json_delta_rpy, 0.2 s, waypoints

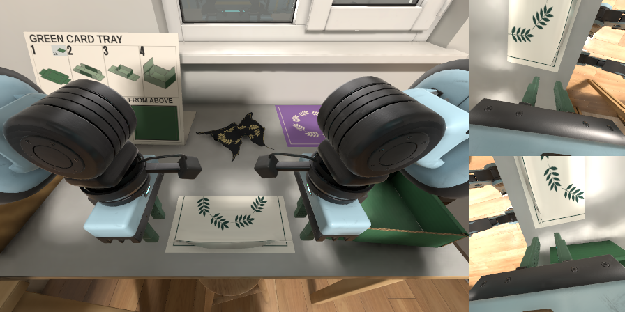R 374 -123 847, 0 1 -100, 100 1 0, 30. L 372 141 845, -1 0 -100, -100 -1 1, 30. Base. Head 0 46. Camera 241 0 1154, 70 0 -72, 0 -100 0

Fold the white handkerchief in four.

{"right": {"position": {"x": 4.7, "y": -11.2, "z": 14.3}, "rotation": {"roll": -0.1, "pitch": 0.0, "yaw": 0.0}}, "left": {"position": {"x": 4.5, "y": 10.7, "z": 14.5}}, "base": {"forward": 0.0, "left": -0.1, "turn_left": 0.0}}
